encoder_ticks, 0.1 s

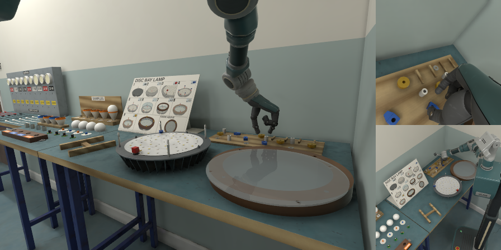R joints 49 66 -81 69 40 -56 110, 506 -574 57, 10 2 -99, 18 -98 0, 15, tips 15 26 124, 15 67 125, 6 43 74, -10 40 66, -21 39 60. Torso joints 825. Base. Camera -290 -474 249, 96 21 -21, 21 -98 -5
2607,2798,1128,2828,2498,1412,3300,15,15,26,124,15,67,125,6,43,74,-10,40,66,-21,39,60,825,0,0,2048

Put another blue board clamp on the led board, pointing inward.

2587,2776,1131,2800,2501,1405,3339,15,15,26,124,16,67,125,6,43,74,-10,40,65,-21,39,59,825,0,0,2048
